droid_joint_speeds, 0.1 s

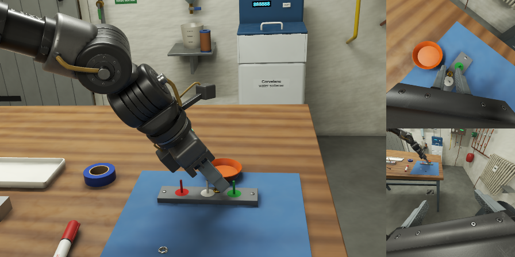R joints 77 54 -51 143 -48 -4 -92, 421 -89 287, 30 88 -37, 92 -17 35, 110. L joints 50 103 -78 90 -29 2 -78, 376 774 34, 53 19 -83, 33 -94 -1, 23. Torso joints 708. Camera 368 129 423, -4 91 -41, 100 1 -6

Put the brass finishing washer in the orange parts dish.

[0.00, 0.00, 0.00, 0.00, 0.00, 0.00, 0.00, 0.00, -0.02, -0.02, -0.04, -0.02, 0.07, -0.01, 0.00, 0.82, 0.000]
